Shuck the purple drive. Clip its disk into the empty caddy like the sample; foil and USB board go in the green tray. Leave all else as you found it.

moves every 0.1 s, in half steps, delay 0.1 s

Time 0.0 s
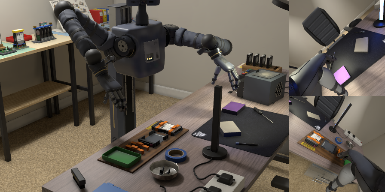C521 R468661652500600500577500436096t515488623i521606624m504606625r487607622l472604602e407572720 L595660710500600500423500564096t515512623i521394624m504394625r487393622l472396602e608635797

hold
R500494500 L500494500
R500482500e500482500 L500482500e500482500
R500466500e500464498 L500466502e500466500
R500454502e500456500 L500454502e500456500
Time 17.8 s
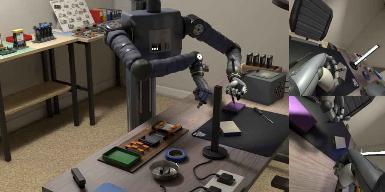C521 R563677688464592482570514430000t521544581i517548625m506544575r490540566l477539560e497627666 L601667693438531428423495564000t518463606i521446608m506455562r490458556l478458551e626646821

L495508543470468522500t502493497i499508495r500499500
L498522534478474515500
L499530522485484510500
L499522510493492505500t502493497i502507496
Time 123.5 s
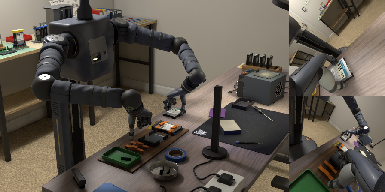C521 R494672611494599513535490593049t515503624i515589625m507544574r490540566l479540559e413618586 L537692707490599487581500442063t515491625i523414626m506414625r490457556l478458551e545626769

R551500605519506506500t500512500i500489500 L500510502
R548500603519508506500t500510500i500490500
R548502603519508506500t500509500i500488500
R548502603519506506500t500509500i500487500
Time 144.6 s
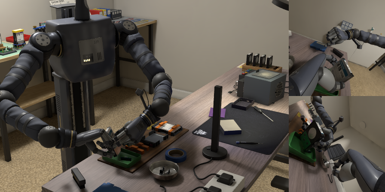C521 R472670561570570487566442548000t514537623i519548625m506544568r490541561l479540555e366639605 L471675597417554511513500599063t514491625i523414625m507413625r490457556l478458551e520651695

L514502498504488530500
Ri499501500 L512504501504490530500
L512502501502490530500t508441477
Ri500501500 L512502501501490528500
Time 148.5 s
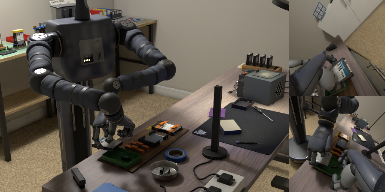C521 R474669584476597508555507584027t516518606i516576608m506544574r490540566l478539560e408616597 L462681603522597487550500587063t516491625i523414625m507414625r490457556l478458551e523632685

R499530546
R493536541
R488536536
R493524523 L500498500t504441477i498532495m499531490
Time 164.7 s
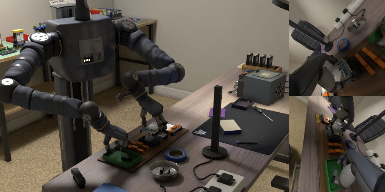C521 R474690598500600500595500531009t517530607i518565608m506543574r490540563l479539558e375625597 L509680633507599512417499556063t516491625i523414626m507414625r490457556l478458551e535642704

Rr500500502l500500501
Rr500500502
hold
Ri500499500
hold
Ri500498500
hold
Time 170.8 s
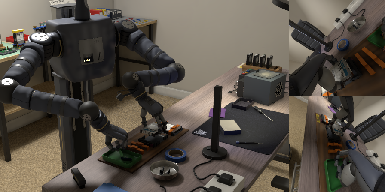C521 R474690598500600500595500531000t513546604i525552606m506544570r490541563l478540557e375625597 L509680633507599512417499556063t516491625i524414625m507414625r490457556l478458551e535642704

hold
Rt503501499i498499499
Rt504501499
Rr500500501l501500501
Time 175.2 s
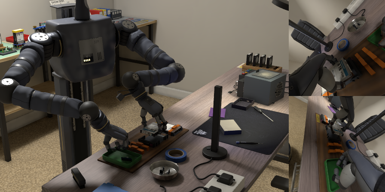C521 R474690598500600500595500531002t518534606i518559608m506544574r490540566l478539560e375625597 L509680633507599512417499556063t516491625i524414625m507414625r490457556l478458551e535642704

R500500500500502500500
R500504498498512504500
R499506494497522508500
R499506492497526510500
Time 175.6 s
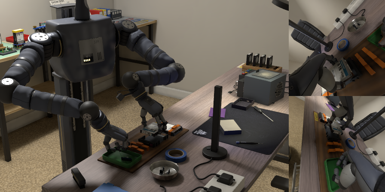C521 R474690598497600500597503525002t518534606i518560608m506544574r490540566l478539560e375625597 L509680633507599512417499556063t516491625i524414625m507414625r490457556l478458551e535642704

R501508494497526510500
R510504503499518506500e509540511
R511500505498510504500e504594532
R493504493499512506500e497610545
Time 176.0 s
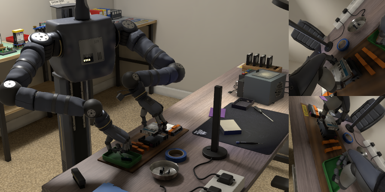C521 R475691598491600499599509509002t518534606i518560608m506544574r490540566l478539560e377627598 L509680633507599512417499556063t516491625i524414625m507414625r490457556l478458551e535642704

R486506486501514506500e499584540
R493504491500512504500e506556532
R500502496498510504500i500500499e511540523
R500506498498508504500i500500499e510528517
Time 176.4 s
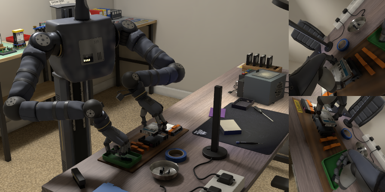C521 R473692595488599500599512500002t518534606i518560608m506544574r490540566l478539560e377646606 L509680633507599512417499556063t516491625i524414625m507414625r490457556l478458551e535642704

R500510498500506502500i500500501
R500510498i500500501e503516512
R500508500e503516512
Re503510506
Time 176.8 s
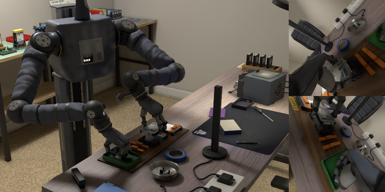C521 R473694595487599501599513496002t518534606i518559608m506544574r490540566l478539560e379651609 L509680633507599512417499556063t516491625i524414625m507414625r490457556l478458551e535642704

hold
R498506500 Lt504441477
hold
Ri499502501
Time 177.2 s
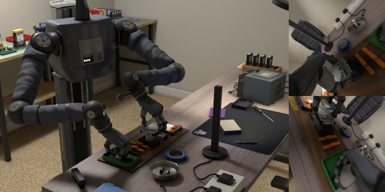C521 R473694595487599501599513496002t518534606i519559607m506544574r490540566l478539560e379652610 L509680633507599512417499556063t515491624i524414625m507413625r490457556l478458551e535642704

hold
Ri499502502
R500504504
R501502506
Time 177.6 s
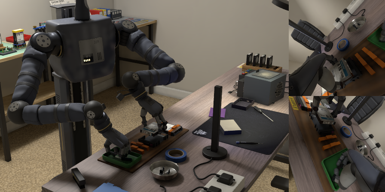C521 R473694595487599501599513496002t518534606i518559607m506544574r490540566l478539560e379652610 L509680633507599512417499556063t514491624i524414625m507413625r490457556l478458551e535642704

R501500508
R501498508i499502502
R501496508
R501488506e504506504
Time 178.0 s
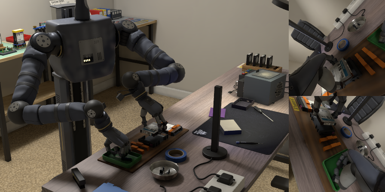C521 R473694596486599501599514496002t518534606i518560609m506544574r490540566l478539560e379652610 L509680633507599512417499556063t514491624i524414625m507413625r490457556l478458551e535642704

R500472502e507506505
R500460500i500499499e510502503 Lt507441477
R500454500e512500499
R500460500e512500499
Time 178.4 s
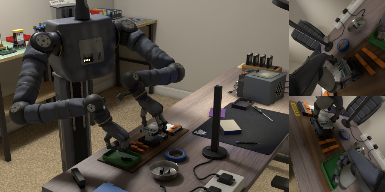C521 R473687597486599501599514496003t518534606i518560609m506544575r490540566l478539560e380653611 L509680633507599512417499556063t515491624i524414625m507413625r490457556l478458551e535642704

R500476498i500499499e508500499
hold
hold
hold
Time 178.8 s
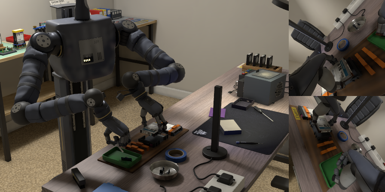C521 R474683596486599501599514496002t518534606i518560608m506544575r490540566l478539560e382653611 L509680633507599512417499556063t515491624i524414625m507413625r490457556l478458551e535642704

hold
R500506500t500502500i501497500
R500514500t500504500i501495500
R500516500
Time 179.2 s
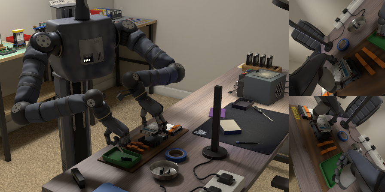C521 R474684596486599501599514496001t518535606i519558608m506544575r490540566l478539560e382653611 L509680633507599512417499556063t515491624i524414625m507413625r490457556l478458551e535642704

R500516500t500503500
R500516500i500501500
R502514500t500502500
R502508500t500503500
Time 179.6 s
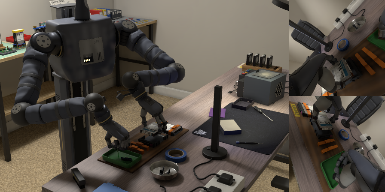C521 R474687596486599501599514496000t518539606i519556608m506544575r490540566l478539560e381655612 L509680633507599512417499556063t515491624i524414625m507413625r490457556l478458551e535642704

R500502500t500504500
Rt501505497i501494497m500500499
Rt502516488i503483489m500500497r500500498l501500498
Rt504524479i505476480r500500497
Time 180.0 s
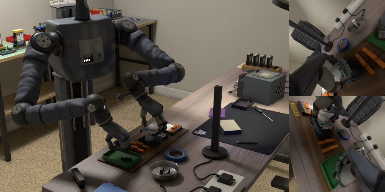C521 R474688596486599501599514496000t518543605i519554607m506544574r490540566l478539560e382655612 L509680633507599512417499556063t515491624i524414625m507413625r490457556l478458551e535642704

Rt505526476i506475477m500500497r500500497l501500497
Rt505527475i506473476m500500497r500500497
Rm500500497r500500497l501500498
Rt506527475m500500497r500500497l500500498
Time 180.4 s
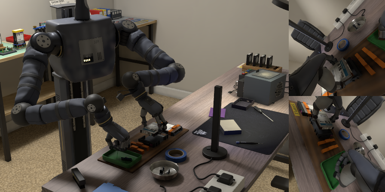C521 R474688596486599501599514496000t518543606i519554607m506544570r490540562l479540556e382655612 L509680633507599512417499556063t515491624i524414625m507413625r490457556l478458551e535642704

Ri507472475m500500497r500500497l500500498
Rt504522482i505477482
Rt501508495i501491495m500500501r500500501l501500500 Lt507441477
Rt500499500i500501500m500500502l500500501
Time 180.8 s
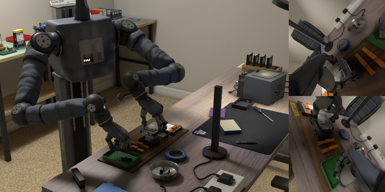C521 R474688596486599501599514496000t518543606i519554608m506544567r490540559l479540554e381655612 L509680633507599512417499556063t515491624i524414625m507413625r490457556l478458551e535642704

Rt500498500i500502500
Rt500497500i500504500l500500501
Rt500495500i500505500
Rt500488502i499511500m500500502r500500502l501500502
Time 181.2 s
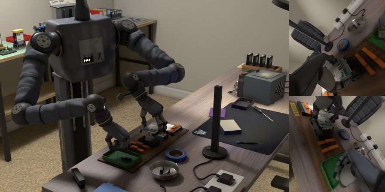C521 R474688596486599501599514496000t517541606i519557608m506544568r490540561l478540555e381655612 L509680633507599512417499556063t516491625i524414625m507414625r490457556l478458551e535642704

Ri498511500m500500504r500501504l500500502
Rt500493500i498509499m500500504
Ri499505499m500500503r500500502l500500502
Rr500500502
